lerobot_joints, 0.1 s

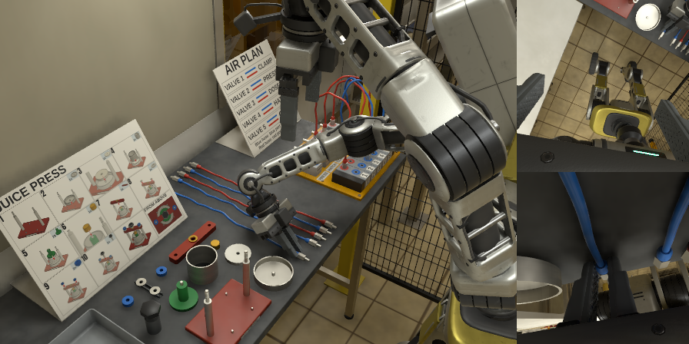R joints 70 8 -95 43 -66 98 -131, 422 -63 16, -65 18 -74, -26 -96 0, 11. L joints 162 23 -128 68 149 -115 36, 361 182 564, 0 0 -100, 0 -100 0, 110. Torso joints 468. Base. Camera 183 828 952, 28 -75 -60, -93 -36 0
{"right_j1.pos": 70.2, "right_j2.pos": 8.5, "right_j3.pos": -94.8, "right_j4.pos": 43.2, "right_j5.pos": -65.8, "right_j6.pos": 98.2, "right_j7.pos": -131.0, "right_grip.pos": 10, "left_j1.pos": 161.9, "left_j2.pos": 22.5, "left_j3.pos": -127.8, "left_j4.pos": 67.7, "left_j5.pos": 148.8, "left_j6.pos": -115.0, "left_j7.pos": 35.9, "left_grip.pos": 100, "t1.pos": 467.9, "forward.pos": 0.0, "left.pos": 0.0, "turn_left.pos": 0.0}

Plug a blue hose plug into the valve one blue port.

{"right_j1.pos": 70.1, "right_j2.pos": 8.4, "right_j3.pos": -94.9, "right_j4.pos": 43.1, "right_j5.pos": -65.9, "right_j6.pos": 98.1, "right_j7.pos": -131.1, "right_grip.pos": 0, "left_j1.pos": 161.9, "left_j2.pos": 22.5, "left_j3.pos": -127.8, "left_j4.pos": 67.7, "left_j5.pos": 148.8, "left_j6.pos": -115.0, "left_j7.pos": 35.9, "left_grip.pos": 100, "t1.pos": 467.8, "forward.pos": 0.0, "left.pos": 0.1, "turn_left.pos": 0.0}
